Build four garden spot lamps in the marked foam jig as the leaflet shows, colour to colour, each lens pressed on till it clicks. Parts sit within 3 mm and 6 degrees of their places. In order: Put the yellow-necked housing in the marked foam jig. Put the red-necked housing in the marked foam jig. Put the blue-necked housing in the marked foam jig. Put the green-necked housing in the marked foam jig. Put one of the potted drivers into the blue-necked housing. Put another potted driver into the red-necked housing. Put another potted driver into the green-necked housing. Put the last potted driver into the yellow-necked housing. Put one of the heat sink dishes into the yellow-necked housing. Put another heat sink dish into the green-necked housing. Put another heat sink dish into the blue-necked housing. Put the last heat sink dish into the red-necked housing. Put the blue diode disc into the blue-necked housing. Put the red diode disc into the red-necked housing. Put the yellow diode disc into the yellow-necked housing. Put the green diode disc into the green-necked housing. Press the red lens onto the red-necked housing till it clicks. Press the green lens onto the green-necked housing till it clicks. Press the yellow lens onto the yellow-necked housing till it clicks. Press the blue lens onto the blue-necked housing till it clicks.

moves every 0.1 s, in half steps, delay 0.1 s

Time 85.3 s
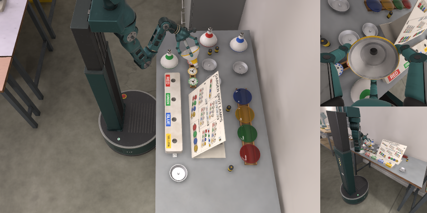C562 R536894551540574446420500440110t500434653i553531653m446531653e462900545

R486492372514546510500i480487499m521484499
R483496373514544508500i480487499m521484499
R481498372515542506500i480487499m521484499
R479496372515538504500i480487499m521484499
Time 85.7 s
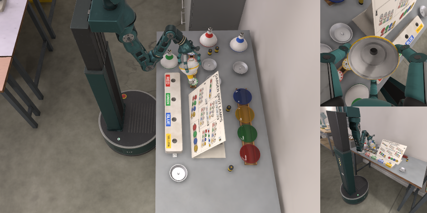C562 R532893523515583447404499471110t500434653i553531653m446531653e469899540

R479496372516536500500i480486499m521484499
R478496371515534498500i481486499m520484499
R473498372515534498500i481486499m520484499
R473496372516532496500i481486499m520483499
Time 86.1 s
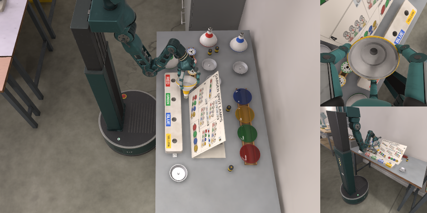C562 R527892495501590456400501498110t500434653i553531653m446531653e474897528

R471496374516530496500i481486499m520483499
R469496373516530494500i481486499m520483499
R469496373519532493500i481486499m520483499
R467494373522532494500i481486499m520483499
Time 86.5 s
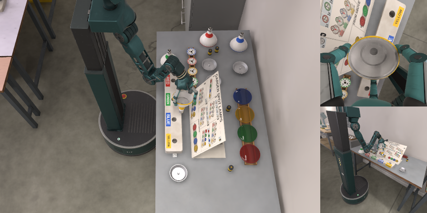C562 R520892468496595469403503522110t500434653i553531653m446531653e477894512

R464494374525532492500i481486499m520483499
R465498380527532491500i481486499m520483499
R467502395528530489500i481486499m520482499
R478508430521524491500i481486499m520482499
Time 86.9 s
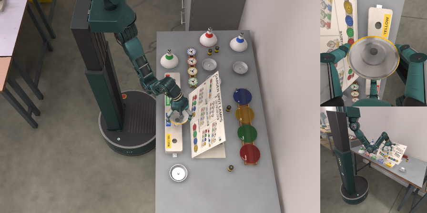C562 R512891441497600491411501546110t500434653i553531653m446531653e476886491

R489514464512514495500i481486499m520482499
R497510489i481486499m519482499
R500502500500502500500i481486499m519482499
Ri481486499m519482499
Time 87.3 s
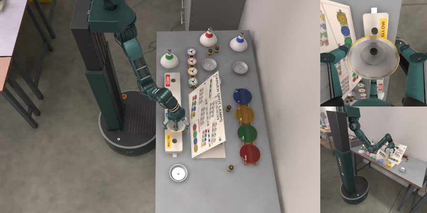C562 R510894434500600500416500554110t500434653i553531653m446531653e473883484

Ri481486499m519482499
R498500493498500499500i481486499m519482499
R496502470496500499500i482486499m519482499
R494504448495500496500i482486499m519482499
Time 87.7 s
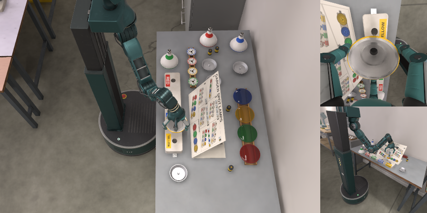C562 R510894433500600499416500554110t500434653i553531653m446531653e473883484

R490506439495498496500i482486499m519482499
R490512445495500496500i482486499m519481499
R496520470i482486499m519481499
R498528491i482486499m519481499
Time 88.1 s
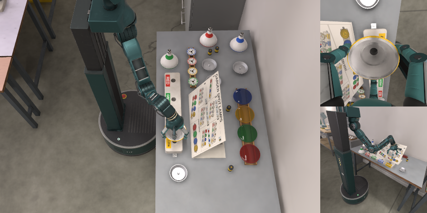C562 R508896421502600496416504554110t500434653i553531653m446531653e471880479

R500536500i482486499m519481499
R499540502i482486499m519481499
R500536500i482486499m519481498
R500526500i483486499m519481498
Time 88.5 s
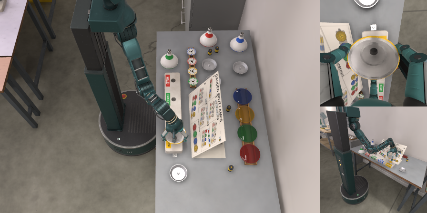C562 R508904421502600496416504554110t500434653i553531653m446531653e469883482

R500512500i483486499m519481499
Ri483486499m518481499
Ri483486499m518481499
Ri483486499m518481499
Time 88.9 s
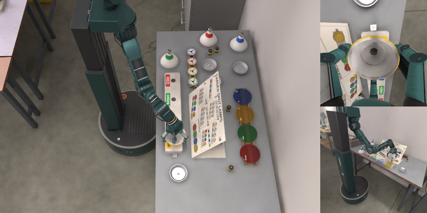C562 R508906420502600496416504554110t500434653i553531652m446531652e468884483

Rt500512500i489491500m513489500
Rt500503500i497498500m503497500
Rt500499500i501500500m499500500
Rt500499500m499501500
Rt500499500i501501500m499501500
Rt500498500i502501500m499501500
Rt500494500i507504500m494503500
Rt500493500i508505500m493504500
